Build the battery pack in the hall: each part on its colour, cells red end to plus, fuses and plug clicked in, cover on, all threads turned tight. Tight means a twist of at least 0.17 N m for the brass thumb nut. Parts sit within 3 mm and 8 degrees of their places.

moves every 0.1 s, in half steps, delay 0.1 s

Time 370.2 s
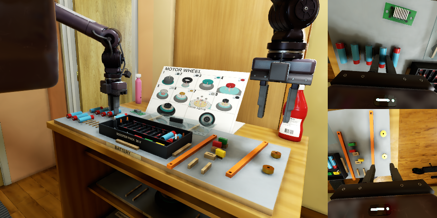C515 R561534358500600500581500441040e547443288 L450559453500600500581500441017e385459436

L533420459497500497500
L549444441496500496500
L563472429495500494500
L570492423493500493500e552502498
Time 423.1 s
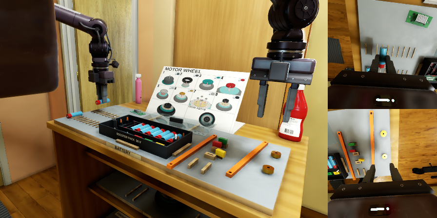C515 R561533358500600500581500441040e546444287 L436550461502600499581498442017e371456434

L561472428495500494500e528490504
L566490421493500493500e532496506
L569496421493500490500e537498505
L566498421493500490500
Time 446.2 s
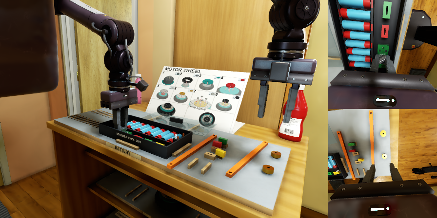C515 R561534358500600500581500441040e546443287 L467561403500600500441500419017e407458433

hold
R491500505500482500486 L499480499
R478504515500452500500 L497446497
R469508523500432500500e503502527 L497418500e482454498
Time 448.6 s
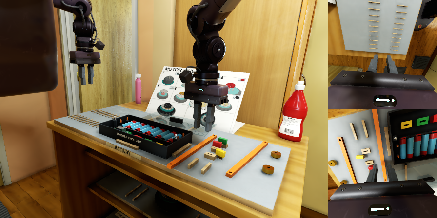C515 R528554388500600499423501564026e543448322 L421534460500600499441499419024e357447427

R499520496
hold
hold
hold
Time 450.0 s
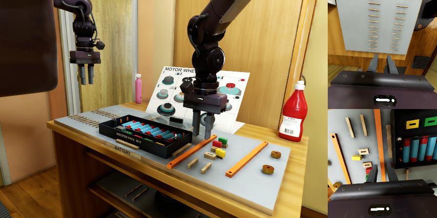C515 R529559387500600500421500562026e543451324 L421534460500600499441499419024e357447427

R500532497
R500526497500500500500
R499516496
hold
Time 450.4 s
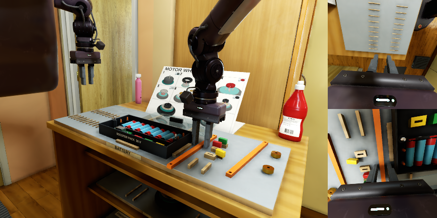C515 R529565387500600499422500562026e543455326 L421534460500600499441499419024e357447427

hold
R502498496500500500474
hold
hold
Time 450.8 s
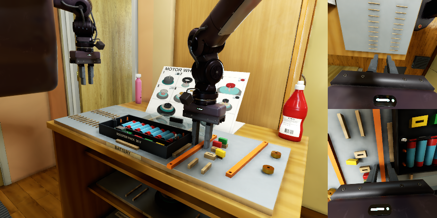C515 R529565387500600499422500562026e543456326 L421534460500600499441499419024e357447427

hold
hold
hold
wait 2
R499462499
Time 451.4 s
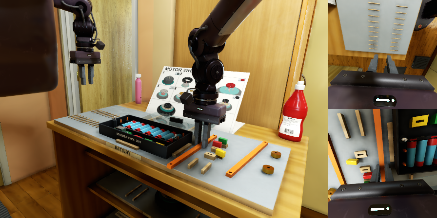C515 R529565387500600499422500562012e543456326 L421534460500600499441499419024e357447427

R497424500500502500500
R488406505500516500500e492454491
R476412509500534500500e489462499
R458442522500558500500e486486521
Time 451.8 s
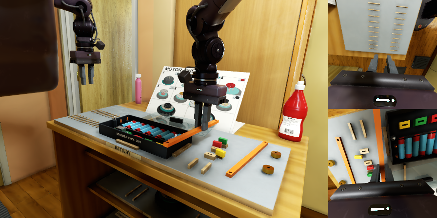C515 R527550388500600500428500569012e543449323 L421533460500600499441499419024e357447427

R445478531499578501500e484508542
R440496535499586501500e481516550
R437500535500586500500
R438500533500586500500e475516550
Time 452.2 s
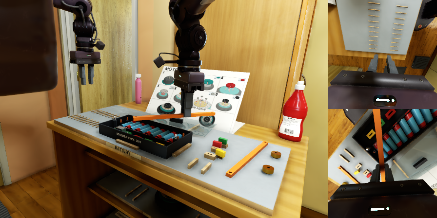C515 R515545396500600499478501597012e540448329 L421534460500600499441499419024e357447427

R438500533500588500500e468504551 L500496494
R439508531500588500500e466514552
R443522530500582500500e468518548
R464544520501554501500e473518538
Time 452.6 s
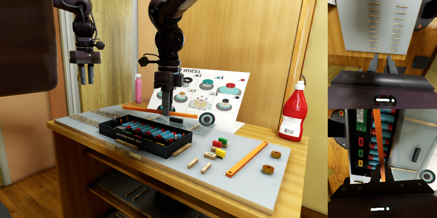C515 R501546403500600499542501591012e534451340 L421534460500600499441499419024e357447427

R484554506500526500500
R496536498
R500512497503502500500
hold
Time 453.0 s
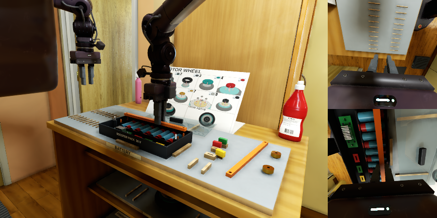C515 R498555406500600499558501581012e530455346 L421534460500600499441499419024e357447427

hold
hold
R500498497
R502502496 Le507492505
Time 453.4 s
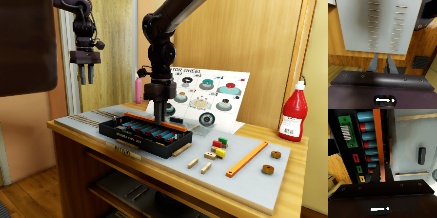C515 R498555406500600500559500581012e530455346 L421533460500600499441499419024e357447427

R502506493
R500512494
R502514496
R500512497
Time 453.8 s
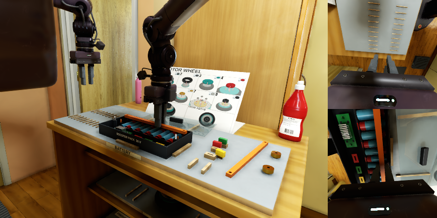C515 R498557405500600500558500581012e530456346 L421534460500600499441499419024e357446428

R500514497
R500510497
R500504497
hold
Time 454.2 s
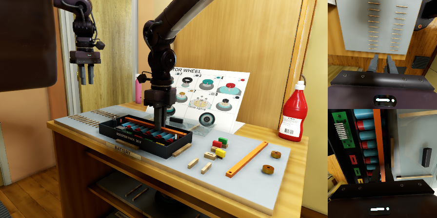C515 R498560405500600500559500581012e530457346 L421534460500600499441499419024e357446428

R500502497500500500500
hold
hold
R500502497500500500510
R500502497500500500507
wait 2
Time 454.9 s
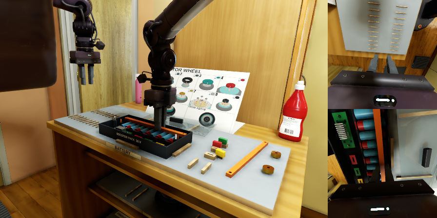C515 R498560405500600500559501581012e530457347 L421534460500600499441499419024e357446428

hold
hold
R503480494500498500500
R509448492500494500500
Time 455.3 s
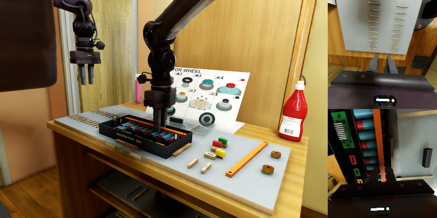C515 R498560405500600499558501581019e530458347 L421534460500600499441499419024e357446428

R529434482501480499507
R555444466500462500500
R579466453500448500500e531464445
R592486449500440500500e530468440
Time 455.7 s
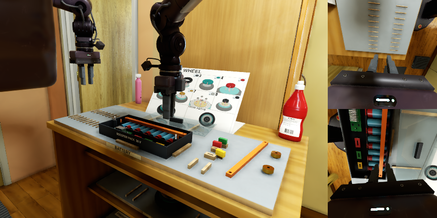C515 R507548401500600500540500592019e534450340 L421534460500600499441499419024e357446428

R593496448500438500500
R592498449500438500500
R590498450500438500500e528504445
R592498449499436499500e530518443
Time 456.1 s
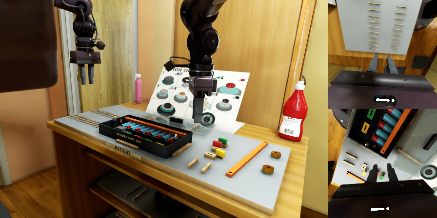C515 R527547390500600500494500600026e541444325 L421534460500600499441499419024e357447428

R592500446499436499500e525518445
R593500448500438500500e519516447
R590508450500438500500e516520455
R584524453500442500500e514526465
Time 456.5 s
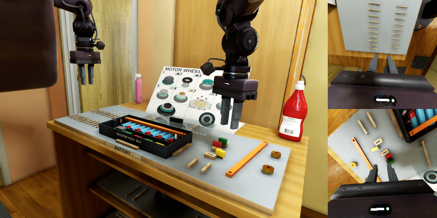C515 R548547379500600500449500586026e547448312 L421534460500600499441499419024e357446428

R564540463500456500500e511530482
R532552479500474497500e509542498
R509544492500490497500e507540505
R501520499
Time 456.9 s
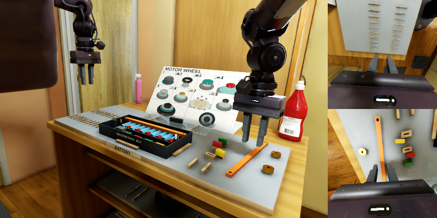C515 R559557372500600499427500569026e549455306 L421534460500600499441499419024e357447428

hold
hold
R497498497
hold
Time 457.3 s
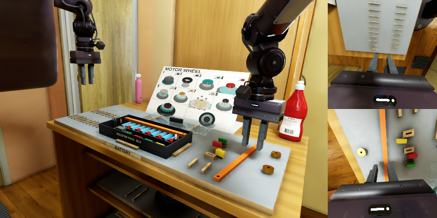C515 R559558373500600500427500569026e550457306 L421533460500600499441499419024e357446428

hold
R496496498
R480488493
R464482490
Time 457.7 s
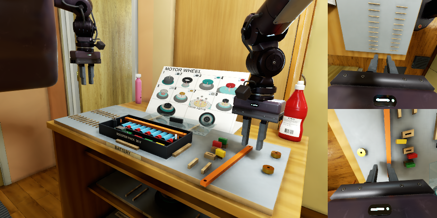C515 R559558373500600500427500569026e550457305 L421534460500600499441499419024e357446428

R461494490501498501500
R468512491
R482514495
hold
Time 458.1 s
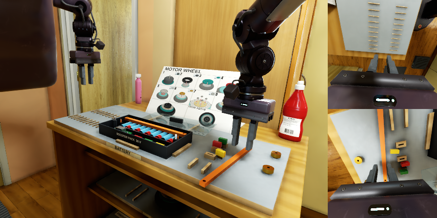C515 R551558371500600500427500568026e550457303 L421533460500600499441499419024e357446428

R499500499
hold
hold
hold
hold
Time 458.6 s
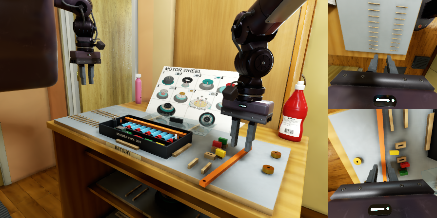C515 R551558371500600500427500568026e550457303 L421534460500600499441499419024e357446428

R499498499
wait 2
R487488485
R472478472
R457482458500502500500
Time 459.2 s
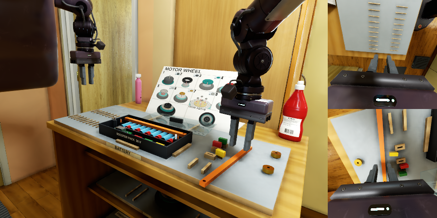C515 R549556369499600500427500568026e550457302 L421534460500600499441499419024e357446428

R450496451
R458510460
R474520475
R489516488
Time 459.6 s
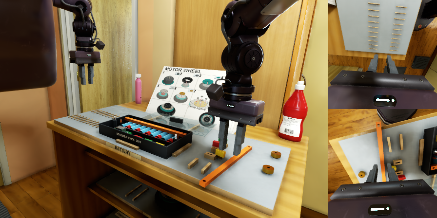C515 R540557361500600500427500569026e551458294 L421533459500600499441499419024e357446428

hold
hold
hold
R497512497499500499500
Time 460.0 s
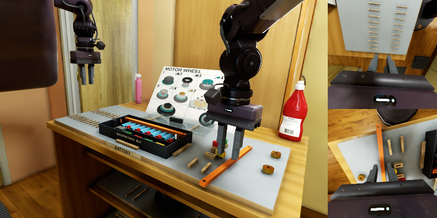C515 R539558360499600500427500569026e551459293 L421534460500600499441499419024e357446428

R499528496
R500532497
R501526499501500499500
R500514500
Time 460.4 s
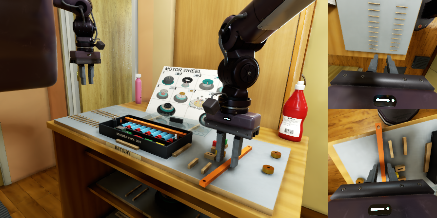C515 R539564360500600499427501569026e551460295 L421533460500600499441499419024e357446428

hold
hold
R497498497500500500474
hold
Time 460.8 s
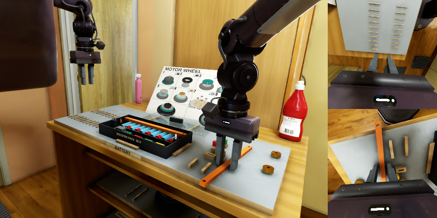C515 R539565360501600500427501569026e551461295 L421533460500600499441499419024e357446428

hold
hold
hold
hold
hold
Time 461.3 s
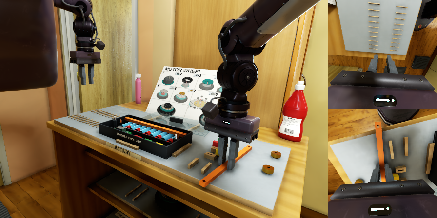C515 R539565360501600500427501569012e551461295 L421533460500600499441499419024e357446428

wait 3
R499464499e497480500
R497428500500502500500
R490408507500508500500
R477412516500516500500
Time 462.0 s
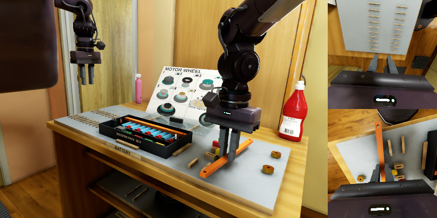C515 R539557360501600500428501569012e551458294 L421534460500600499441499419024e357447428

R452442536500534500500
R429476556500550500500e491472582
R419494566499558501500e484470598
R416498568500560500500e478484601
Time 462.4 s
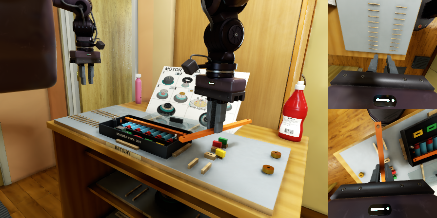C515 R529545368501600500447501585012e549452301 L421533459500600499441499419024e357446428

R416500566501560501500e474498596
R416500563501560501500e466490593
R416500563503562500500e457492593
R419498563501562499500e456506589
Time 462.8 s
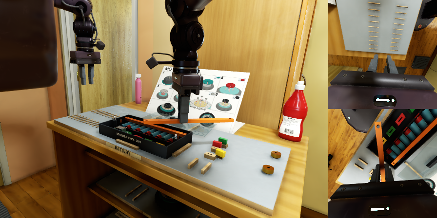C515 R511545383500600499490501599012e543448323 L421534460500600499441499419024e357446428

R418498564501560501500e448502585
R421502564501560501500e440498582
R424512562501558499500e438514578
R428524555500552500500e446534568
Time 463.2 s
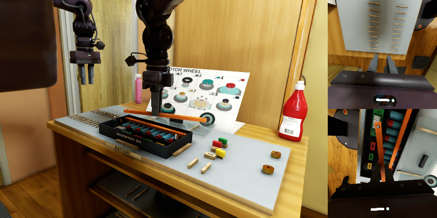C515 R493545398501600499535500594012e532448341 L421534460500600499441499419024e357446428

R456542532501534501500e465540545
R484550512503514500500e483534523
R500534500503504500500e495524510
Re496506504
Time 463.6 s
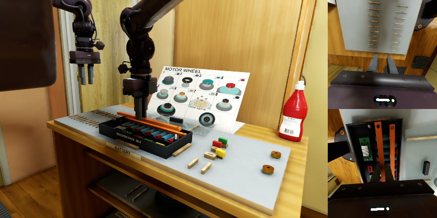C515 R482553407501600500558500581012e524455352 L421534460500600499441499419024e357446428

R502500496
hold
hold
R502504496
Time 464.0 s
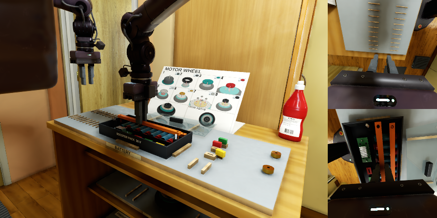C515 R483555407500600500559500581012e523456352 L421533460500600499441499419024e357447428

R503510494499498501500
R503514494
R502514496
R500514497
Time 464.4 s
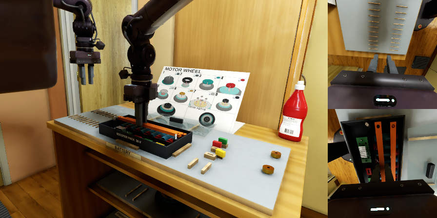C515 R483557406500600499558501581012e524457352 L421534460500600499441499419024e357447428

R500512497
R499506496
hold
R499502496501500501500
